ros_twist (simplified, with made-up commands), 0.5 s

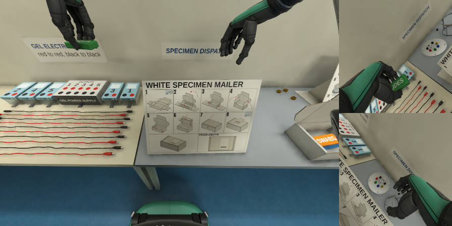R 523 -200 1154, -1 0 -100, 94 34 -1, 54, tips 15 12 124, 21 81 126, 4 81 125, -12 82 122, -28 84 109. L 499 242 1200, 3 7 -100, -97 26 -1, 27, tips 14 -23 124, 21 -65 125, 4 -66 125, -13 -65 122, -28 -62 109. Base. Head 0 40. Camera 139 1 1296, 68 0 -73, 0 -100 0

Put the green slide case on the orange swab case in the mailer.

right_twist: {linear: {x: 0.000, y: 0.000, z: 0.000}, angular: {x: 0.00, y: 0.00, z: 0.00}}
right_gripper: {position: 0.054}
right_thumb: {thumb_x: 0.000, thumb_y: 0.000, thumb_z: 0.000}
right_index: {index_x: 0.000, index_y: 0.000, index_z: 0.000}
right_middle: {middle_x: 0.000, middle_y: 0.000, middle_z: 0.000}
right_ring: {ring_x: 0.000, ring_y: 0.000, ring_z: 0.000}
right_little: {little_x: 0.000, little_y: 0.000, little_z: 0.000}
left_twist: {linear: {x: 0.000, y: 0.000, z: 0.000}, angular: {x: 0.00, y: 0.00, z: 0.00}}
left_gripper: {position: 0.012}
left_thumb: {thumb_x: 0.000, thumb_y: 0.000, thumb_z: 0.000}
left_index: {index_x: 0.000, index_y: 0.000, index_z: 0.000}
left_middle: {middle_x: 0.000, middle_y: 0.000, middle_z: 0.000}
left_ring: {ring_x: 0.000, ring_y: 0.000, ring_z: 0.000}
left_little: {little_x: 0.000, little_y: 0.000, little_z: 0.000}
cmd_vel: {linear: {x: -0.017, y: -0.067}, angular: {z: 0.002}}
head: {pan: 0.00, tilt: 0.00}
